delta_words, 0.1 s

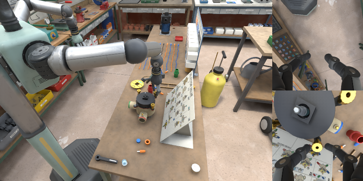R 98 698 791, 0 100 0, -30 0 95, 32, tips 0 -26 145, 23 102 129, 0 24 146, -23 102 130. L -492 572 1188, 0 100 1, -73 -1 69, 32, tips 0 26 145, 23 -103 129, 0 -24 147, -23 -100 131. Base. Camera 857, -3 65 76, 100 5 0

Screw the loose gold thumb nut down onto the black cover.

R left 1 ccw 27 close 6t500504500i500501500m500496500r500500500 L right 0 open 1t500500500i500500500m500500500r500497497 B500500500
